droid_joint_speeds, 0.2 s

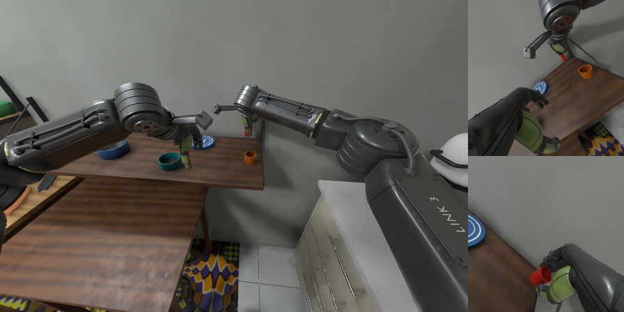R joints 104 9 -96 59 55 -70 58, 709 -59 1163, 27 -16 -95, 96 -5 28, 29, tips 15 23 124, 24 67 126, 6 67 125, -10 43 56, -22 42 51. L joints 99 43 -72 115 66 -88 62, 498 124 1178, 12 -3 -99, -98 14 -13, 69, tips 15 -5 124, 23 -89 125, 6 -89 125, -10 -40 67, -22 -39 60. Torso joints 459. Base. Head 0 35. Camera 113 2 1445, 82 0 -58, 0 -100 0

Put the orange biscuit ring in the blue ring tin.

[0.19, 0.35, 0.11, 0.67, 0.07, -0.31, 0.06, 0.86, 0.000, 0.000, 0.000, 0.000, 0.000, 0.000, 0.000, 0.000, 0.000, 0.000, 0.000, 0.000, 0.000, 0.000, 0.000, 0.00, -0.01, 0.00, -0.02, -0.01, 0.01, -0.01, 0.29, 0.000, 0.000, 0.000, 0.000, 0.000, 0.000, 0.000, 0.000, 0.000, 0.000, 0.000, 0.000, 0.000, 0.000, 0.000, 0.000, 0.000, 0.000, 0.00, 0.00, 0.00]
